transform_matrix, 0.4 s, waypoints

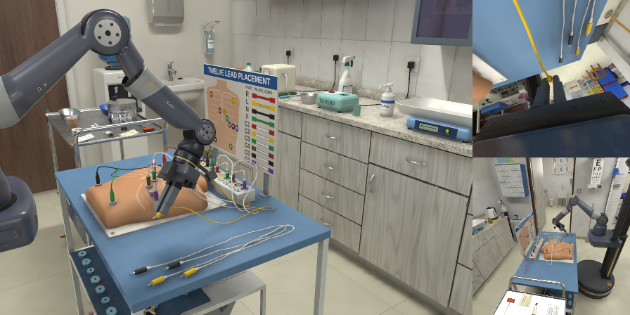R 449 -113 114, -62 -23 -75, 17 -97 15, 10. Base. Camera 110 -986 563, 51 80 -32, 84 -54 -1
matrix: 0.761 0.175 -0.624 0.449 0.036 -0.973 -0.229 -0.113 -0.647 0.152 -0.747 0.114; gripper: 0.010
base: 0.000 0.000 0.000

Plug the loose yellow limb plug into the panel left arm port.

matrix: 0.948 0.212 -0.237 0.521 0.117 -0.925 -0.361 -0.013 -0.296 0.315 -0.902 0.188; gripper: 0.000
